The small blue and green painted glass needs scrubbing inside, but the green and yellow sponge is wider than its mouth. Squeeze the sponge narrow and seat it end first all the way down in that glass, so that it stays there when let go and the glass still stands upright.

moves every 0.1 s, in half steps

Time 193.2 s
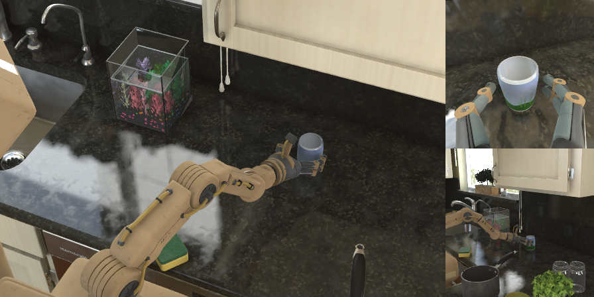C546 R545815553562531572575500434074t500455622i510543624m490543623e483763482

hold
hold
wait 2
R497494493496500502500m500501500
R488490484494500505500t500498500i500502500m500503500
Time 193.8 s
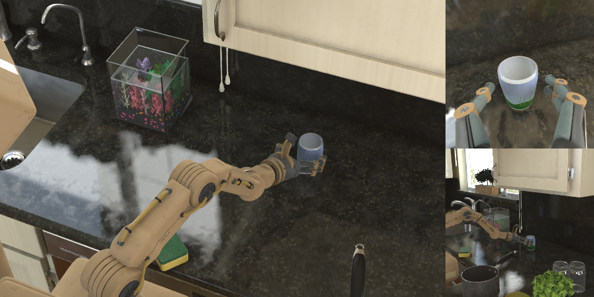C546 R544814552562533571575500434076t500454622i510545623m490545623e483762482

R475486470488500512500
R462486458482500518500t500498500i500502500
R455490448476500520500t500497500i500504500m500503500
R450494442474500524500i500503500m500502500
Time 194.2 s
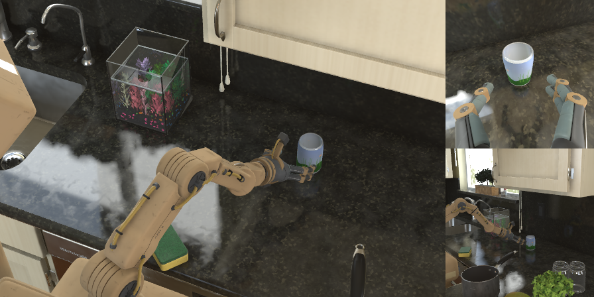C546 R535812542557551565575500434082t500451622i510548623m490548623e479749477

R446496437471500527500t500497500i500504500m500503500
R441498433469500528500
R438498430469500528500t500498500m500502500
R437496428471500527500
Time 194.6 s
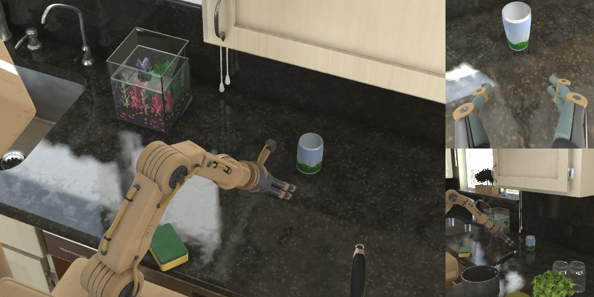C546 R522812527545573551575500434087t500449622i510551624m490550623e471737469

R436494426471500527500
R435492429470498525500
R440490440475494521500
R449486453479488517500
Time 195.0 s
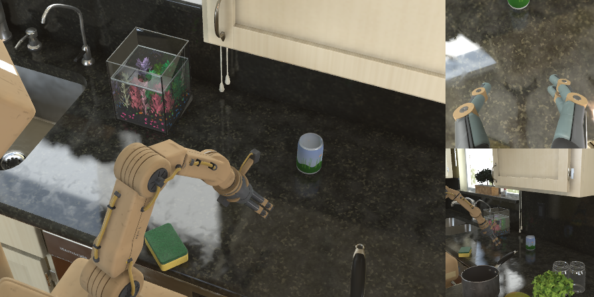C546 R508810513531587537577499437088t500448622i510551624m490550623e464729460

R458484471487480510500
R463484487494474507500
R466482494497468504500
R466480494499466503500
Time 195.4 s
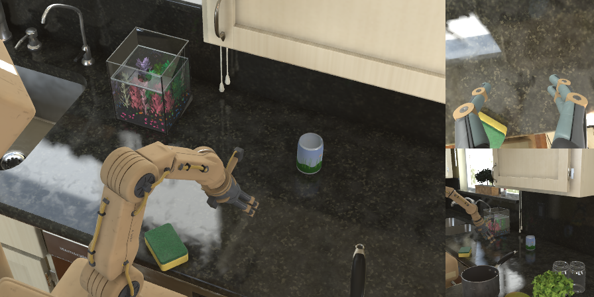C546 R500806509521590539589499454088t500448622i510551624m490550623e459726455

R463480491499464503500
R460480490498462501500
R456480487498462501500
R456482486499462503500
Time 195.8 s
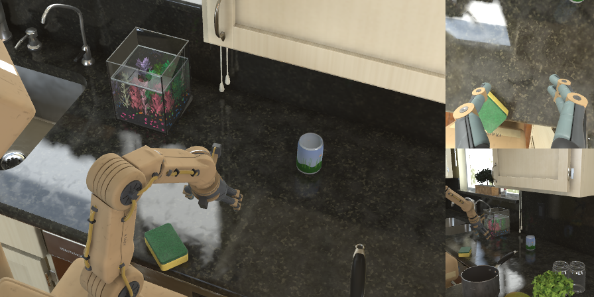C546 R490802506509590542598499480088t500448622i510551624m490550623e454724449

R457482483499460503500
R456484481499460503500
R455486479499462503500
R456486477498462501500
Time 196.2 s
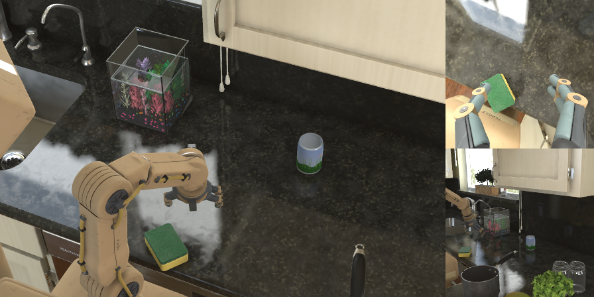C546 R479798502497590543600499509088t500448622i510551624m490550623e450723444

R457488474498460501500
R458490471499460503500
R459494471499462503500
R463496473498466501500
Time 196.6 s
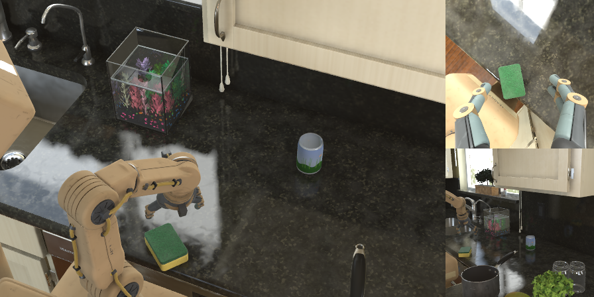C546 R469796495485591540593499537088t500448622i510551624m490550623e445723439

R473498480498474501500
R484498485498482501500
R494500492
hold
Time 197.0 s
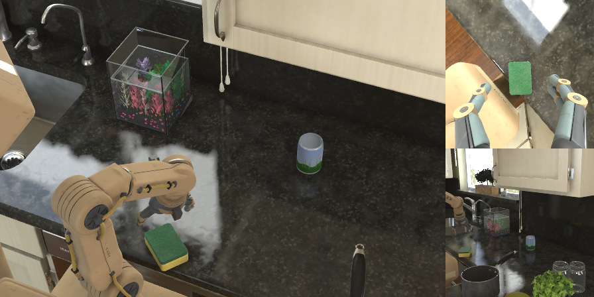C546 R466796492481591537588499547088t500448622i510551624m490550623e443723437

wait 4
R504500503
hold
hold
hold
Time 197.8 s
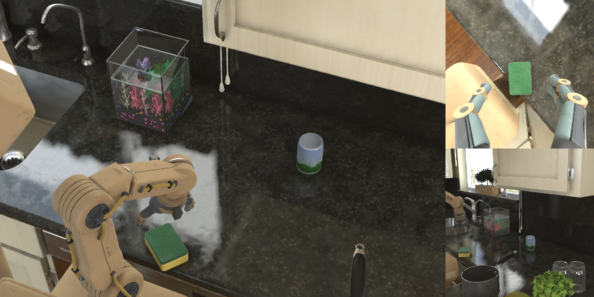C546 R466796493481591537588500547088t500448622i510551624m490550623e443723437

R503506501
R503518501e501518502
R503534501e501536502
R503546501e501544502
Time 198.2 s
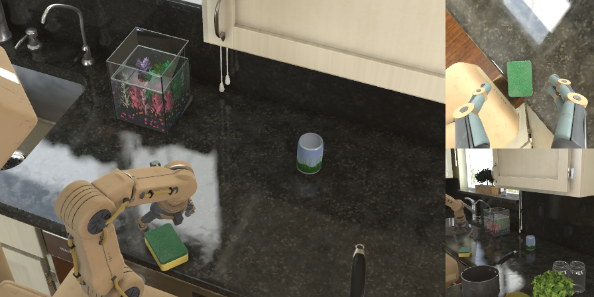C546 R466801493481591537588500547088t500448622i510551624m490550623e443727437

R503548501e504542503
R503542501e501540502
R503528501e496538497
hold
